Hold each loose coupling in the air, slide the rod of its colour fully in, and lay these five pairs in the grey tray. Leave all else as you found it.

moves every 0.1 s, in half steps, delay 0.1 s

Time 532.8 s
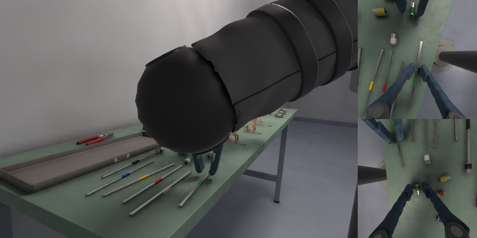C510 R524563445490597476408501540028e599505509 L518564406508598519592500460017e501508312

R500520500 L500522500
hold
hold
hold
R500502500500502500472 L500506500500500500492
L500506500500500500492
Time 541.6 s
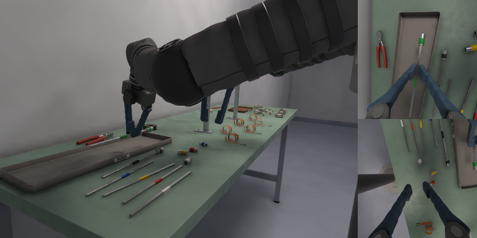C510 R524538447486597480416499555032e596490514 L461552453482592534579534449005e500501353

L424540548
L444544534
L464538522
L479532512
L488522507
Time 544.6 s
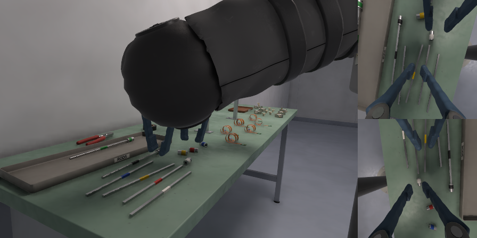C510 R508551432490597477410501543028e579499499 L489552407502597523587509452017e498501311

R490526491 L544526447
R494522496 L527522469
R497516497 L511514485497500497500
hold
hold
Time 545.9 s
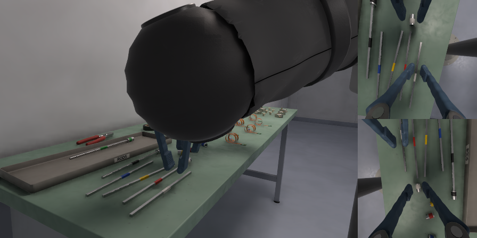C510 R506557430489597476409500541028e579503496 L498558396510598518588500453017e501502301

R498546501 L500546500
R500532500500498500500 L500532500
R500520500 L500520500
hold
R500504500
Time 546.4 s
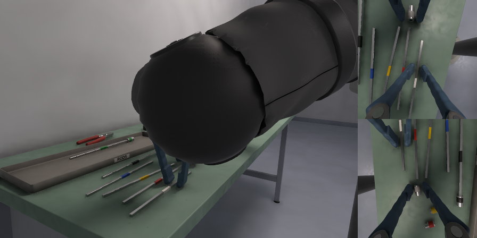C510 R506566430490597476407500537028e580508494 L498566396510598518588500452017e503506301

hold
R500502500500500500472 L500506500500500500492
R500500500 L500506500500500500492
L500506500500500500492
hold
hold
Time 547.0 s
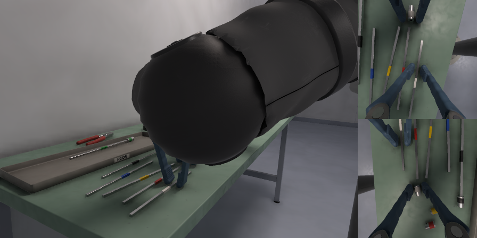C510 R506566430490597476407500537017e580508494 L498567396510598518588500452014e503506301

L500506500500500500491
hold
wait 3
R500496500 L500500500e504506499
R500492500 L500494500
R500484500 L498484501
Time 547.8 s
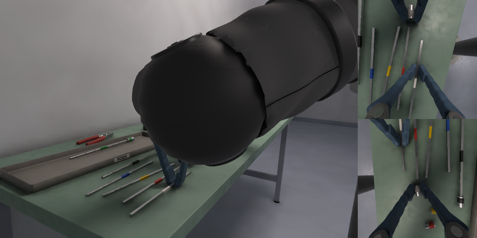C510 R506566430490597476407500537015e580508494 L499567396510598518588500452004e503506301

R500478500 L497472503
R498470501 L491462505
R499466503 L488458509
R499464503500504500500 L482456515500502500500
R499464503500508500500 L479454523500506500500
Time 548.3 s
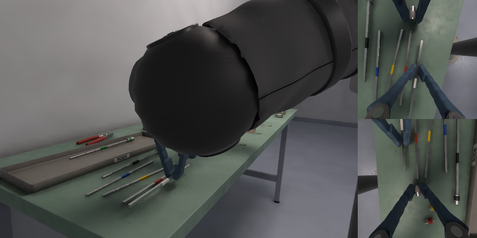C510 R506561430490597476407500537015e579505495 L497561396510598518588500452005e501504302

R498464505500512500500e497484508 L472454532500508500500
R498464505500516500500 L468456540500510500500
R500470504499518498500 L469464544500510500500
R500474504500518500500 L477472545500508500500
R498480505500518500500 L488484537
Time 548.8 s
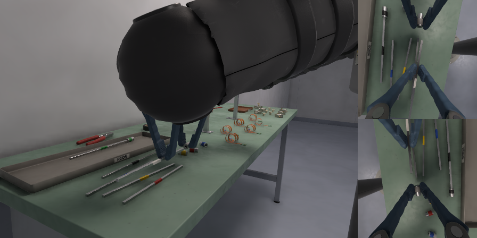C510 R506554431488597477411500546015e579502497 L492552403511598518585500447005e497499310

R498484505500516500500 L497492527
R499490503500512500500 L501496515
L500498506501500502500
hold
hold
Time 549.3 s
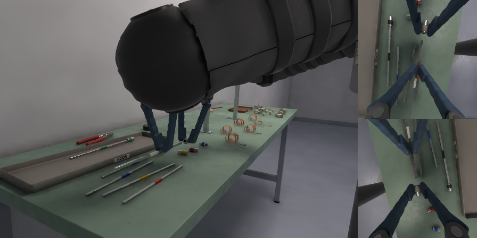C510 R506551431486597478416500555015e578499498 L490550409511598517584500446005e496498316

hold
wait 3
R493498492501500497500
R486496486500498496500
R484496480
R487498482501498497500
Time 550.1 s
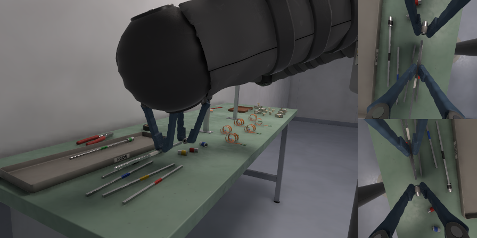C510 R505550430487597478416501555015e577499497 L491550409511598518584501445005e496498315

R489500483
R489500483
R491500488
R495498493
hold
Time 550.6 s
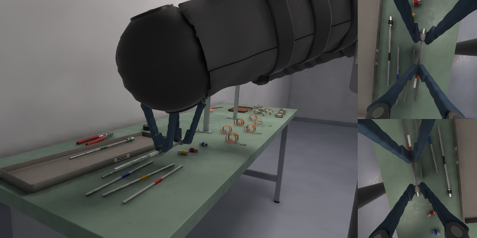C510 R502550427488597479416501554015e573498494 L490550409511598517584501445005e496498315

hold
hold
L505500507
L509500512
L511500517
L510498515
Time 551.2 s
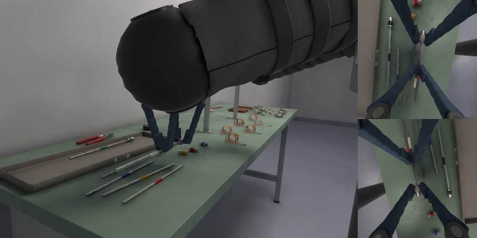C510 R502550427488597479416501554015e573498494 L491550409511598518584501446004e496498316

L509498514
L508500510
L505500507
hold
hold
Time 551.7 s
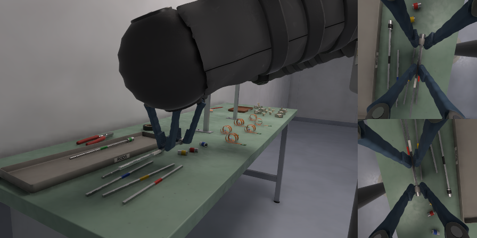C510 R502550427488597479416501554015e573498494 L492550411510598517584501446004e495498318

L502500499
L498500494
hold
hold
L499500498
hold
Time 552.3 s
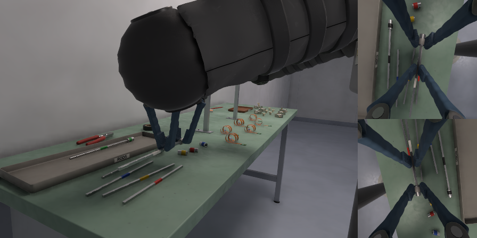C510 R502550426488597479416501554015e573498494 L492550411511598518584501445004e495498317

hold
R500500500500500500517
hold
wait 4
R505492507
R511478517
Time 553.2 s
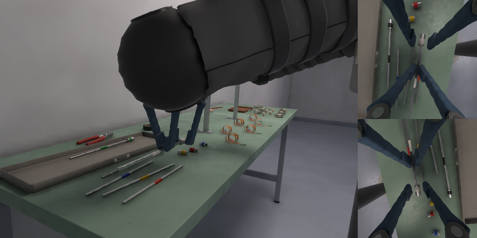C510 R502550426488597479416501554032e573498494 L492550411511598517584501445004e495498317

R518462530 L497500503
R523448538 L490500508
R524448540 L478500515501500502500
R520454535 L464498522501500504500
R513470523 L448498532505500507500e499508532
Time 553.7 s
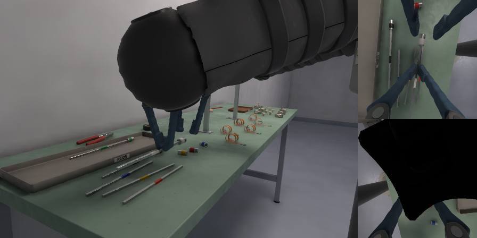C510 R505542432488597479416501554032e576493500 L490550412511598518584501445004e495498318

R507484512 L435498542505500509500e501510542
L425500550506500511500
L416500555508500514500
L411500559510500515500
L408502561511500517500
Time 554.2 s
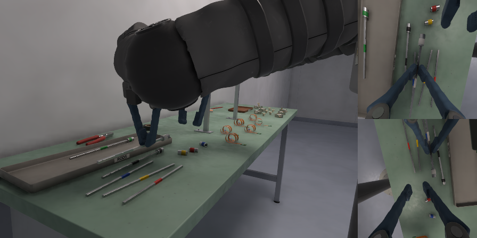C510 R507538435488597479416501554032e578490502 L477550421506598521583507445004e495499328

L406506561511500517500
L406508561511500517500
L408514561511500517500
L407518559509500518500
L412528557508500516500
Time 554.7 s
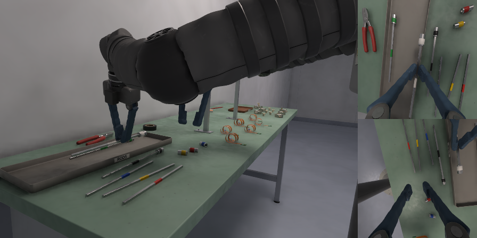C510 R507538435488597479416501554032e578490502 L457552434496596528582519446004e496499341

L417536553507498512500
L433542543
L452542531
L469538520
L481530512
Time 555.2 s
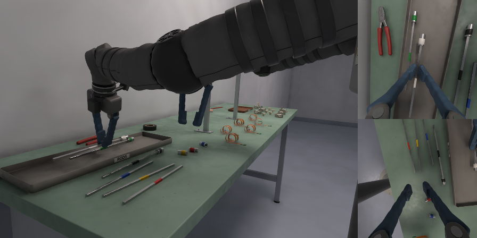C510 R507538435488597479416501554032e578490502 L442559444490595531581526447004e500497358

L489522506
L494514502
L498508501501500502510
L501504502500500500507
hold
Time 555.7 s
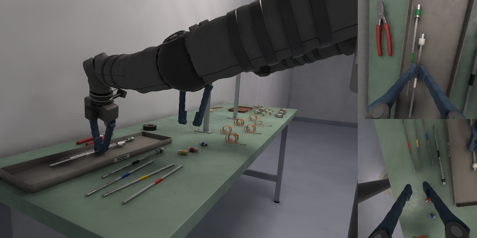C510 R507538435488597479416501554032e578490502 L439564445489594531580527447005e501497362

L500500500
hold
hold
hold
hold
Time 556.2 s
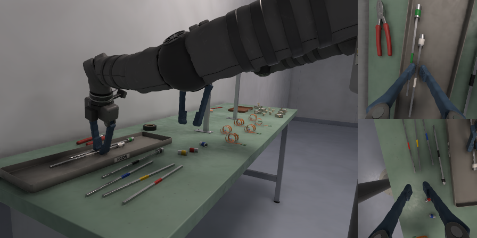C510 R507538435488597479416501554032e578490502 L439564446489594531580527447013e502497362

R505502513500492500500 L503484497
R511504530502484499500 L507466491500500500504
R521510554504466500500e531514520 L519446478
R528516573504452500496 L535438461499500498500
R535524587504434499500 L556442440495498493500
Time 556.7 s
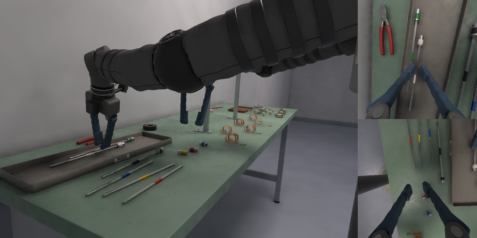C510 R509539441491597479410501543032e580491504 L441558443489594531580527447013e500497358

R539528598504422499500 L574452425492496486500
R542532604502414499500 L587472414490492478500
R542536604499408498500 L592488410488490473500
R539542603497406499500 L596506408485490471500
R537548597495408498500e527530503 L593518413485490471500
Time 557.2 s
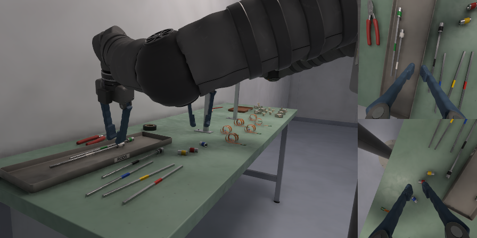C510 R518546462504597478401501486028e590494509 L457551427497597526585516450017e496500338

R531548582496424500500 L581528425486492475500
R525546561496442500500 L563534442490494480500
R516538537497466499500 L540532464
R508528521 L525528480
R504518509 L510518492
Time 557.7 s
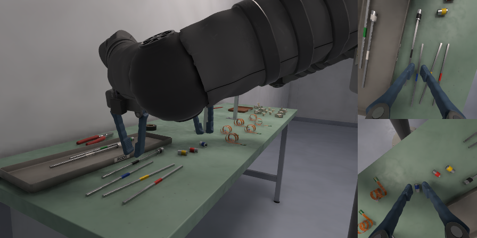C510 R524555476515596478418500443028e595500509 L471556414509598519589501454017e497503325

hold
hold
hold
hold
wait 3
R500520500 L500520500
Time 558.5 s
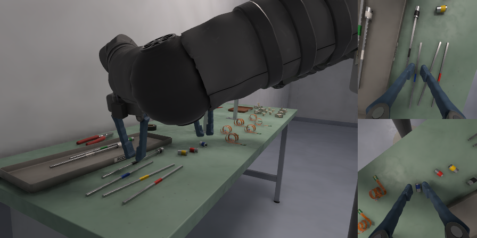C510 R524557477515597479418500442028e595501509 L472558413510598519589500454017e497504324

R500540500 L499538498500502500500
R500552500 L501550497
R500546500 L499546498
R500532500 L500532500
R500520500 L500522500
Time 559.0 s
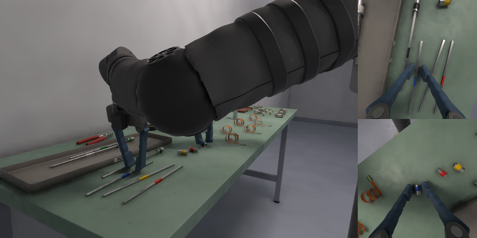C510 R524564477516596479418500442028e595505507 L472565413510598519588500453017e499507325

R500510500
hold
hold
R500500500500500500472 L500506500498500501492
L500506500498500501492
L500506500500500500492
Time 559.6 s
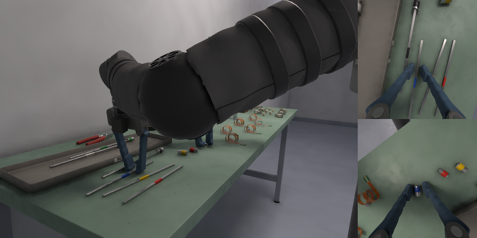C510 R524566477515597479418500442028e596507506 L472566413510598519588500453017e499508325

hold
hold
L500504500500500500491
hold
hold
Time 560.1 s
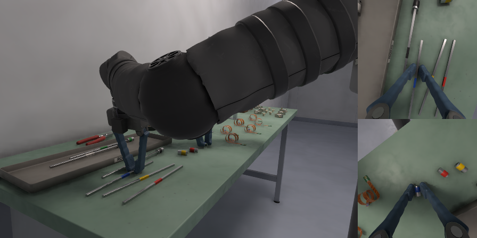C510 R524566477515597479418500442015e596507506 L472567413510598519588500453009e499508325

hold
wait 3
R499488496 L500498500
R496472491501502502500 L501490502
R489456476503512501500 L505480502
R483446461503528501500 L510468505
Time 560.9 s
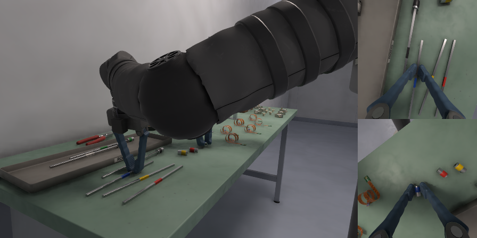C510 R524565476515597479418500443015e596506507 L472567413510598518588500453004e499508325

R475448445504554500500 L520460507
R471456436505576502500e491484504 L531454514500502500500
R470466432505592502500 L550450524500506500500
R471474434501598502500 L564450533500508500500
R471478436496602501500 L580454542499512498500
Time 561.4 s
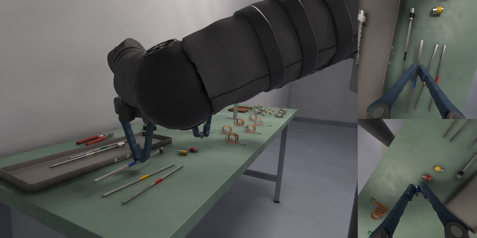C510 R519555465505598479402501479015e593501508 L477558415509598519588501452004e498504325

R472482438494600502500 L588460546499512498500
R475486445493586503500 L582470546499512498500
R481490456493568503500e498508494 L567480541
R485494467494546502500 L544490531
R491496476496526500500 L526494522
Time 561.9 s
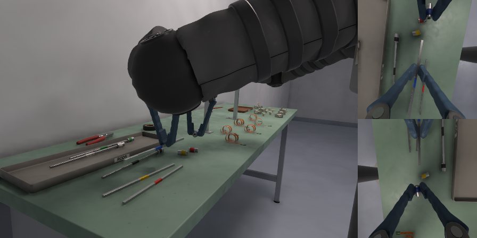C510 R513551453489597478410500544015e592500508 L493551424511598518584500446004e496501331

R494498485498512501500 L511498511
hold
hold
hold
hold
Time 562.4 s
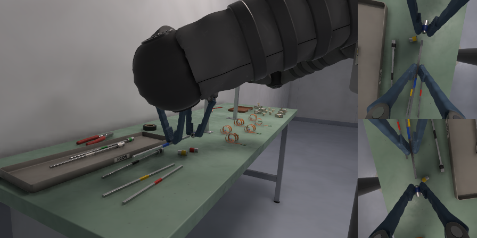C510 R512551450486596478416500555015e592501507 L497550427511598518584500445004e496501334

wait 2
R493498492
R485496484501498502500
R483496479
R487498482
R489498483
R490500485
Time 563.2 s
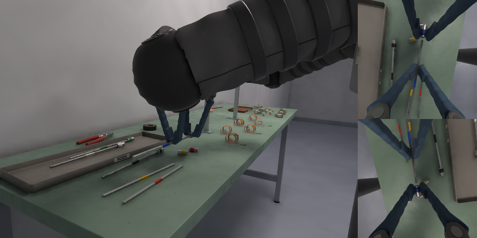C510 R509550447485596478416500554015e589501505 L497550427511598518584500445004e496501334

R491500486
hold
hold
R500500500
hold
hold
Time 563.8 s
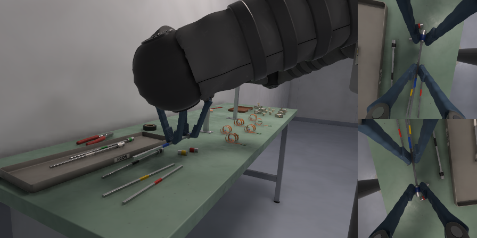C510 R508550445485596478416499554015e587501504 L496550427511598518584500446004e496501334

L505500507
L509500512
L512500515
L510500515
L509498514
hold
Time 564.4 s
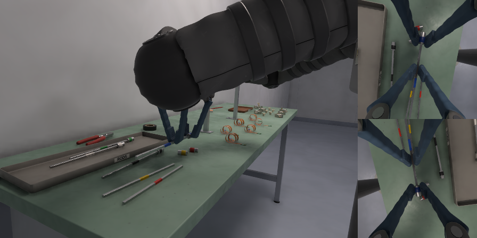C510 R508550445485597478416499554015e587501504 L498550429511598517584500446004e496501336

L505498507
hold
hold
L502500499
L498500494
hold
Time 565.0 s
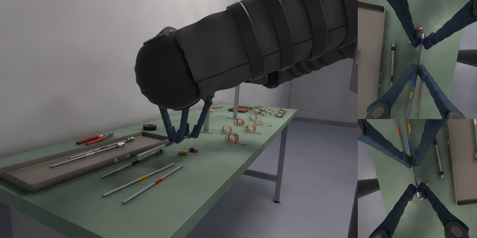C510 R508550445485597479416499554015e587501504 L498550430511598517584500446004e496501337

hold
hold
hold
R500500500500500500517
hold
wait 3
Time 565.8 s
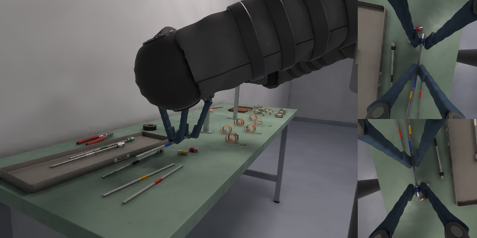C510 R508550445485596478416499554026e587501504 L498550429511598518584500445004e496501336

hold
R505492507
R511478517
R520460529 L496498501
R525448538 L487498505501500502500
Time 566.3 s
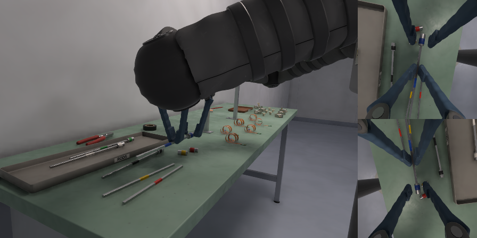C510 R509548447485596478416499554032e587500505 L498550429511598518584500445004e496501336

R526448539 L475498512
R521454533 L460500519503500503500
R515470522 L446500527504500505500
R507484512 L431500533505500509500
L419500539509500512500
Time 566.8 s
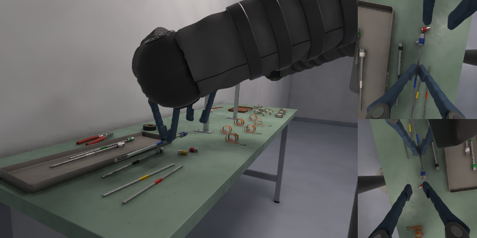C510 R513539453485596478416499554032e592494511 L491550433510598519584502445004e496501338

L407502544509500514500
L402504546509500514500
L399508549512498515500
L399514549512498515500
L401520548512498515500
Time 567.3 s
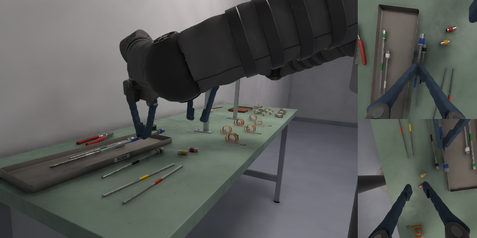C510 R514539454485596478416499554032e592493511 L471551442502597525583512446004e498500347

L406530546509500514500
L415540541
L433546532
L453544522502498506500
L471538513
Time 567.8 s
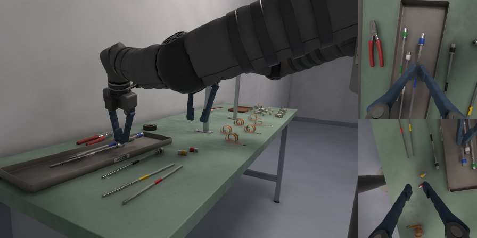C510 R514539454485596478416499554032e592493511 L453559451497596529582519446004e501497361

L483530506
L491524504
L497516503
L498510501500500500510
L498504501500500500507
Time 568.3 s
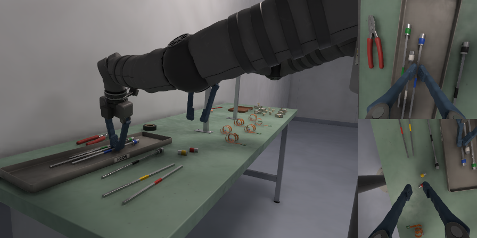C510 R514539454485596478416499554032e592493511 L450564452495595530582521447004e503497366

hold
hold
hold
hold
hold
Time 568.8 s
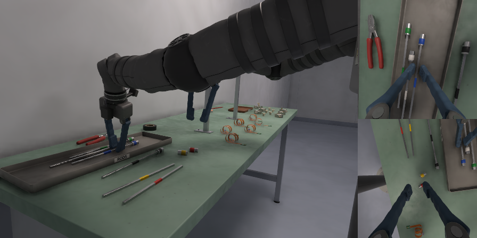C510 R514539454485596478416499554032e592493511 L450565453495595530582521447013e504497366

hold
hold
hold
hold
R497502499504486499500 L502484495
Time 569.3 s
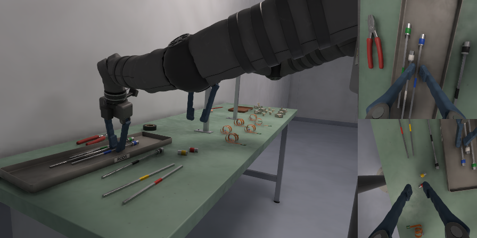C510 R514539454485596478416499554032e593493511 L450565453495595530582521447013e504497366

R492506497506468500500 L507468489
R487510494511444500500 L516448475
R485516495513424499500e458512469 L531442458500500500504
R485522493515406499500e450514459 L549444439497502497500
R485526493515392499500e446516452 L564454420495502491500
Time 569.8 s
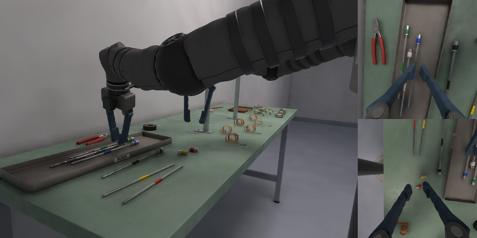C510 R512541453493598480403497523032e588494508 L453556448494595530582522447013e501498359

R485528493512386498500e444514448 L573468410491504488500
R483528494509384495496e445514446 L580482406490504485500
R485530493503384492500e446516443 L582494405487504483500
R485532493501384491500e449516440 L583502404487504483500
R487534494496384491500e453520437 L583512404487504483500
